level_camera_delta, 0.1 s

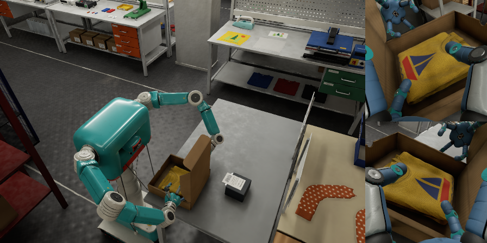R -63 1224 836, 23 23 95, 84 44 -31, 70, tips 0 -42 123, 96 0 108, 0 42 123, -97 0 108. L 39 1223 1010, -68 23 -70, -71 -45 54, 70, tips 0 42 123, 96 0 108, 0 -42 123, -97 0 107. Base. Camera 2131, -2 66 75, 100 3 0

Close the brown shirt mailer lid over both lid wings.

R512499495500500500499t500499500i500500500m500500500r500500500 L514501494500500500501i500500501m500500500r502500502 B500500500
